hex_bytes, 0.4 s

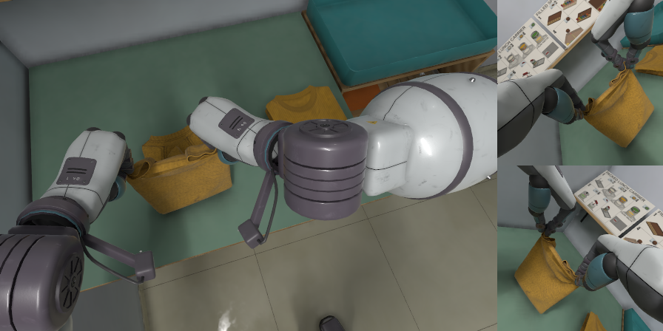R -46 456 227, -13 96 26, -72 -27 64, 0, tips 19 48 154, 25 64 155, 6 62 154. L -199 455 173, -12 96 27, 1 27 -96, 0, tips 15 -51 153, 27 -65 155, 6 -63 155. Base. Camera 721, 2 93 38, 100 -2 0

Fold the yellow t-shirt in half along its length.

8C66718077CA7F1801FFF80080080080080080080080080088C9A68048227EE803FFF800800800800800800800800800800800800
